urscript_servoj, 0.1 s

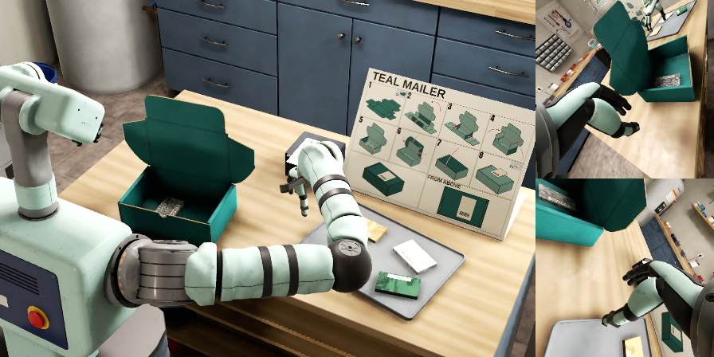R joints 60 69 -49 98 105 -66 12, 543 -235 99, 0 0 -100, 70 71 0, 69, tips 13 -1 105, 18 80 105, 3 80 106. L joints 76 101 -69 122 123 -48 11, 434 272 172, -5 -14 -99, -79 62 -5, 24, tips 13 -21 105, 18 -58 106, 3 -57 105. Torso joints 257. Base. Camera -608 -815 1178, 68 39 -62, 48 -88 -2
servoj([1.0527, 1.2025, -0.8529, 1.7153, 1.8369, -1.1496, 0.2069]) # right
rq_move(37) # right
set_thumb([0.013, -0.001, 0.105]) # right
set_index([0.018, 0.080, 0.105]) # right
set_middle([0.003, 0.080, 0.106]) # right
servoj([1.3193, 1.7596, -1.2029, 2.1256, 2.1528, -0.8394, 0.1942]) # left
rq_move(179) # left
set_thumb([0.013, -0.021, 0.105]) # left
set_index([0.018, -0.058, 0.106]) # left
set_middle([0.003, -0.057, 0.105]) # left
set_torso([0.257])
set_base([0.000, 0.000, 0.0000])

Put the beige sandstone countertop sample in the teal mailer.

servoj([1.0469, 1.2483, -0.8832, 1.7015, 1.6401, -1.0992, 0.5189]) # right
set_index([0.018, 0.081, 0.105]) # right
set_middle([0.003, 0.081, 0.106]) # right
servoj([1.3197, 1.7589, -1.2030, 2.1251, 2.1521, -0.8401, 0.1951]) # left
set_thumb([0.013, -0.021, 0.104]) # left
set_middle([0.003, -0.058, 0.106]) # left
set_base([0.000, 0.000, -0.0001])
